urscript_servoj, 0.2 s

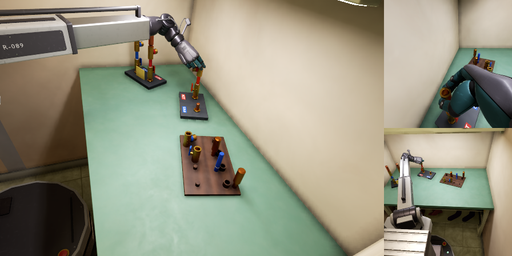R joints -19 90 262 -50 -71 134, 902 133 199, 69 3 -73, 0 -100 -4, 20, tips 17 28 122, 23 62 123, 6 63 122, -8 29 64, -17 31 57. Torso joints 634. Base. Camera 422 -683 605, 40 66 -64, 90 -41 15
servoj([-0.3261, 1.5775, 0.262, -0.8732, -1.2335, 2.3310])
rq_move(201)
set_thumb([0.017, 0.028, 0.122])
set_index([0.023, 0.062, 0.123])
set_middle([0.006, 0.063, 0.122])
set_ring([-0.008, 0.029, 0.064])
set_little([-0.017, 0.031, 0.057])
set_torso([0.634])
set_base([0.000, 0.000, 0.0000])

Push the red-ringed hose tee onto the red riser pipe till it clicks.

servoj([-0.3268, 1.5747, 0.263, -0.8758, -1.2300, 2.3343])
rq_move(196)
set_thumb([0.017, 0.027, 0.122])
set_index([0.023, 0.063, 0.123])
set_middle([0.007, 0.064, 0.122])
set_ring([-0.008, 0.029, 0.063])
